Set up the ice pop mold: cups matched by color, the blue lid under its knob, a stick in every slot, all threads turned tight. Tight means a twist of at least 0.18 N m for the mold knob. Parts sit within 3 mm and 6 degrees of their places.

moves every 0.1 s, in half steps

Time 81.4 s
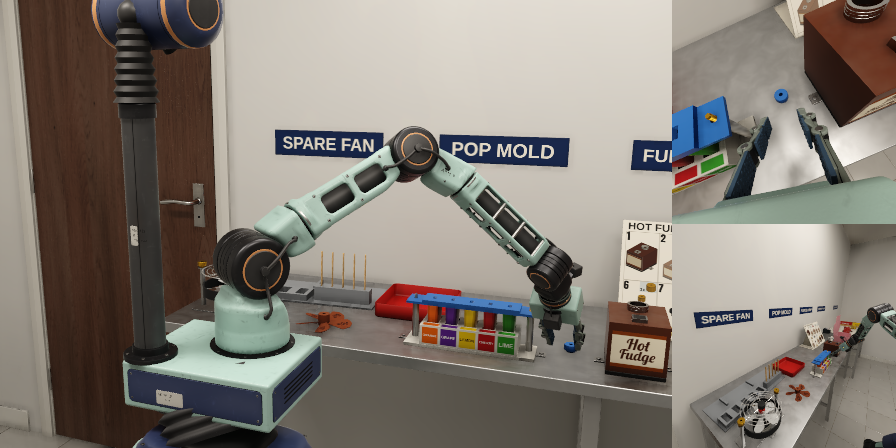C512 R627642604534574558586501449048e534535566

R516492508
R531486519
R537492537
R535500551
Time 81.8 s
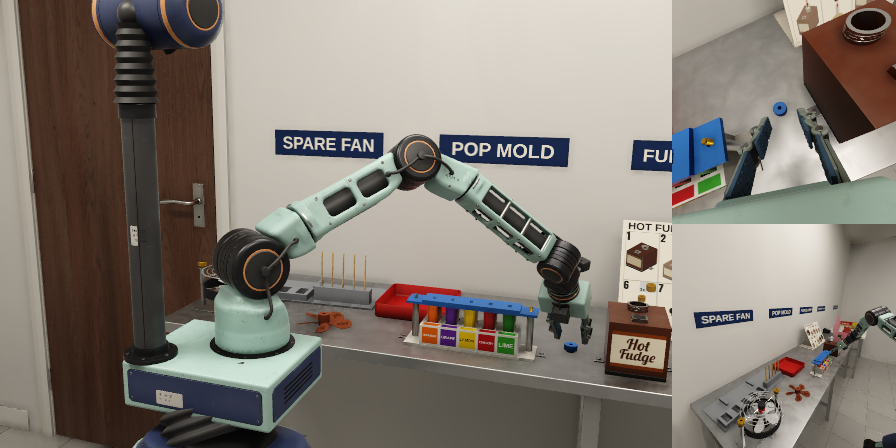C512 R634640610534574558586501449048e536539568

R520508547
R506510535
R501506519
R500502507
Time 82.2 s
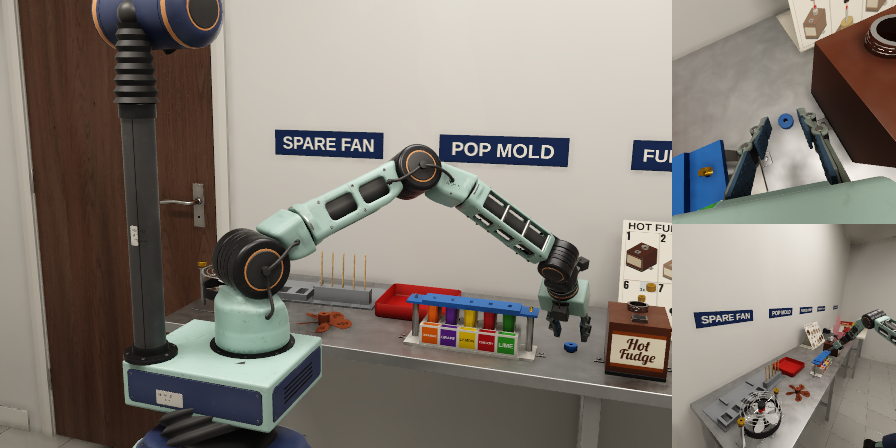C512 R635642617534574558586501449048e536544571

R500500500
hold
R501502502
R507512510
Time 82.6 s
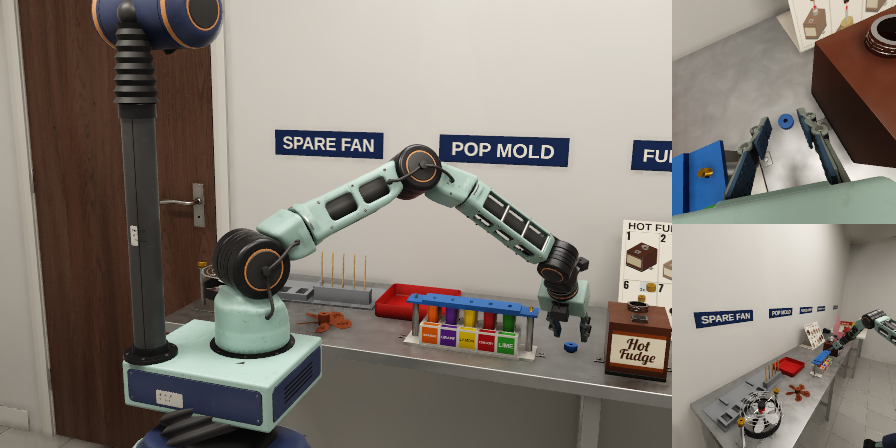C512 R635642617534574558586501449048e536544571

R511526519
R509536516
R505532506
R501518502
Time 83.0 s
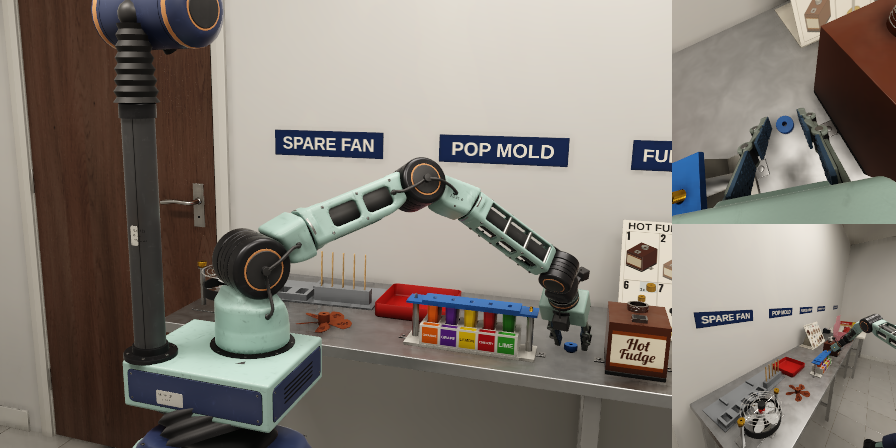C512 R637649620534574558586501449048e539550572

R500506500
hold
R499502498500500500474
hold
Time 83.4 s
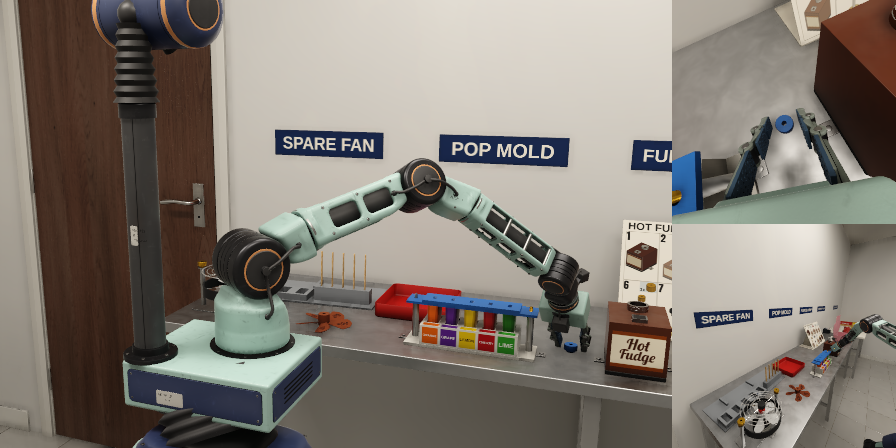C512 R637649620534574558586501449041e539550572

hold
hold
hold
hold
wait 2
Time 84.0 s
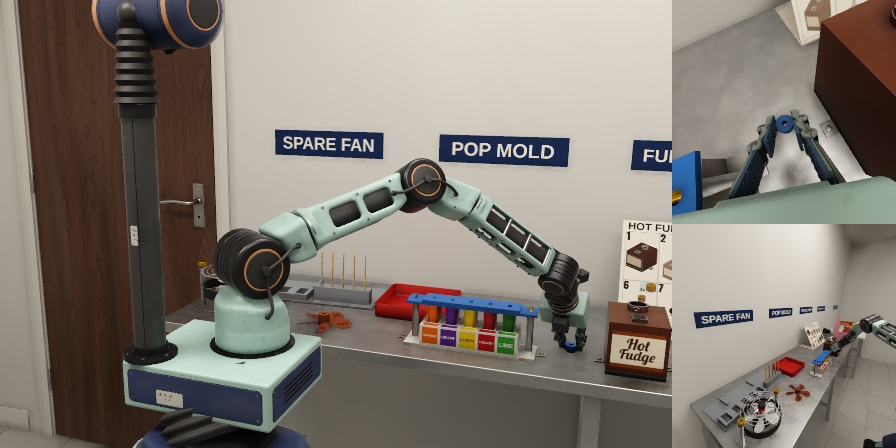C512 R637649620534574558586501449027e539550572

R500478500
R500454500500496500500
R497428500500492500500
R493414498500486500500
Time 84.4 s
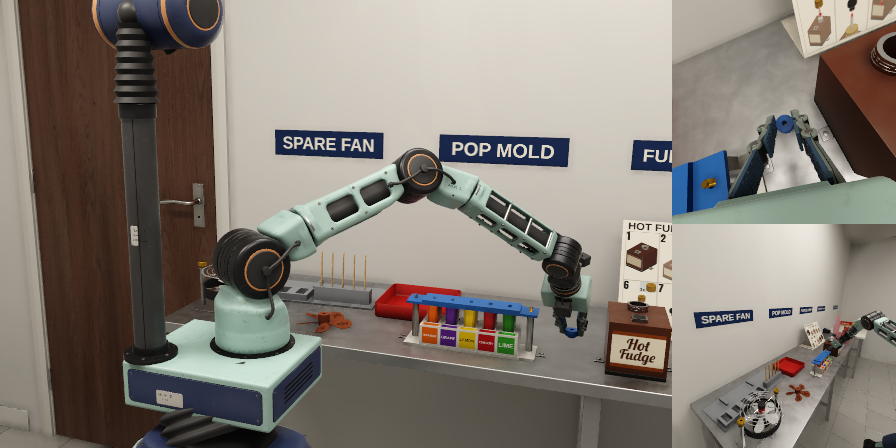C512 R637638620532574559588500452027e537545572

R480406490500480500500
R467410485500476500500
R441424486500474500500
R421444491500474500500
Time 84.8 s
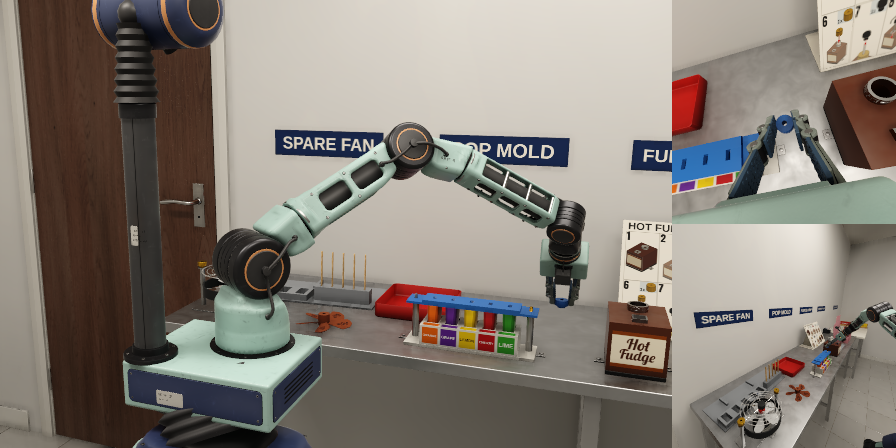C512 R627620617522574564595500468027e532533568

R415464495501476502500
R420482496500480503500
R444504498500486503500
R471518501498492501500
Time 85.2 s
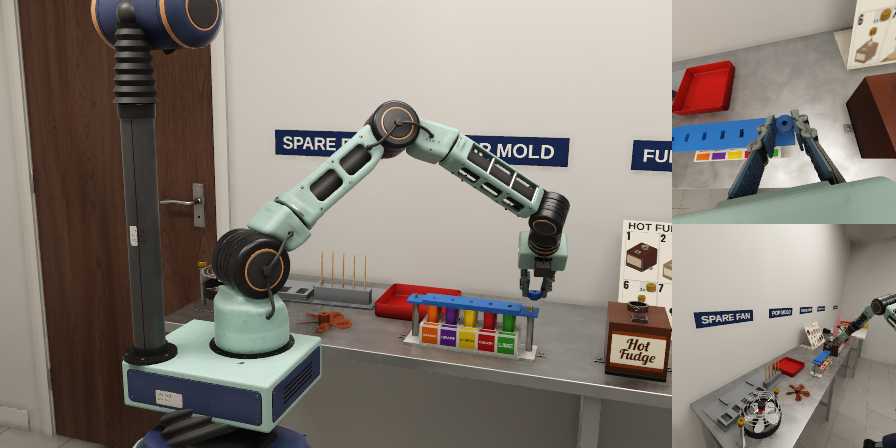C512 R612617616513574566598500480027e526523567

R490518500
hold
hold
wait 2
R501504502
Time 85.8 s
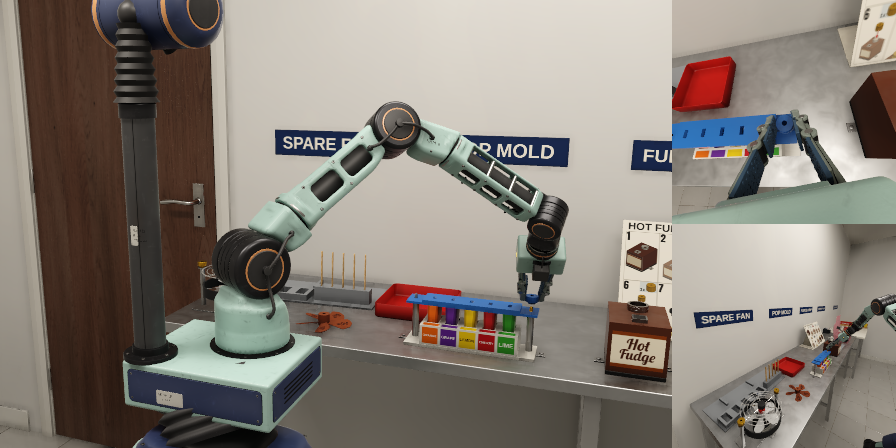C512 R612618616513574566598500481027e526524567

R501508502
R501510502
R500510500
R500510500
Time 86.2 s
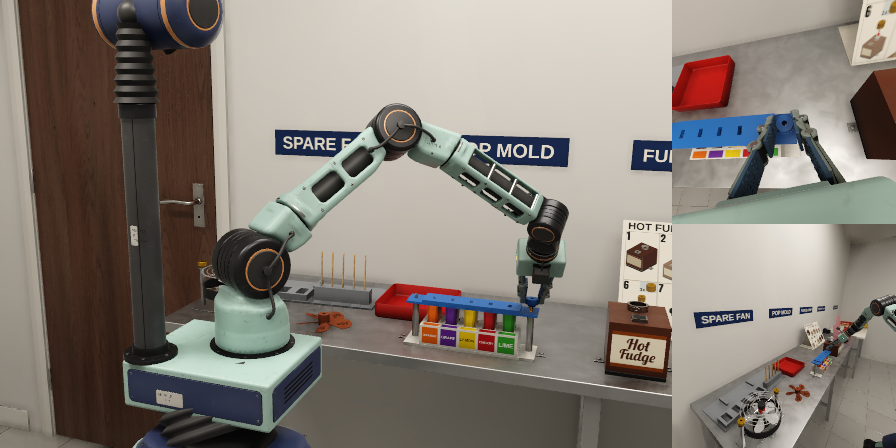C512 R612620617513574566598500481027e526525567

R500510500
R500510500
R500508500
R500506500
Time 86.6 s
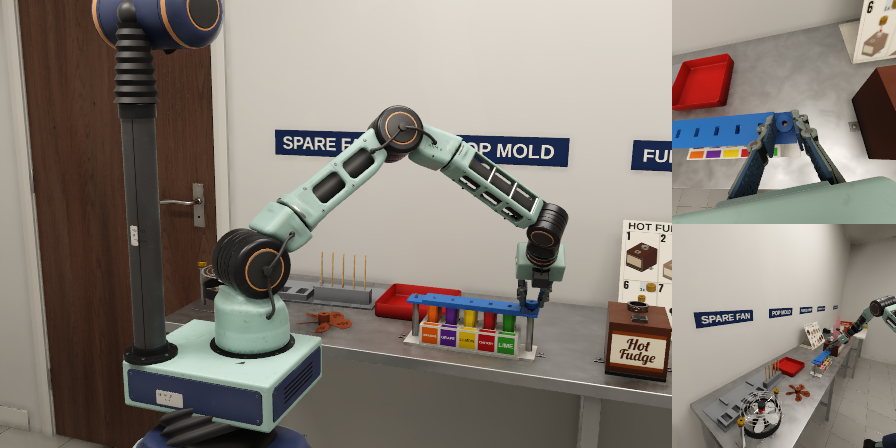C512 R612622617513574566598500481027e527525567

R500504500500500500500
hold
hold
R500500500
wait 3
R500500500500500500511
hold
